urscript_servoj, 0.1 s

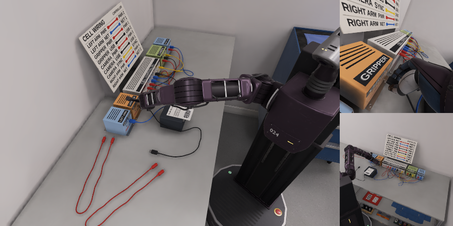R joints 109 17 129 91 -4 24 -59, 321 -593 49, 13 -30 -94, -83 -55 6, 12, tips 12 25 105, 20 50 105, 5 49 105, -9 36 47, -19 35 42. Torso joints 634. Base. Camera 743 69 831, -46 -50 -73, -74 68 0
servoj([1.9041, 0.2905, 2.2449, 1.5797, -0.0637, 0.4265, -1.0338])
rq_move(216)
set_thumb([0.012, 0.025, 0.105])
set_index([0.020, 0.050, 0.105])
set_middle([0.005, 0.049, 0.105])
set_ring([-0.009, 0.036, 0.047])
set_little([-0.019, 0.035, 0.042])
set_torso([0.634])
set_base([0.000, 0.000, 0.0000])

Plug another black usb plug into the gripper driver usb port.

servoj([1.9008, 0.3004, 2.2455, 1.5562, -0.0642, 0.4384, -1.0371])
rq_move(253)
set_thumb([0.011, 0.040, 0.100])
set_index([0.019, 0.045, 0.103])
set_middle([0.005, 0.042, 0.102])
set_ring([-0.009, 0.036, 0.046])
set_little([-0.018, 0.035, 0.042])
set_base([0.000, 0.000, -0.0002])
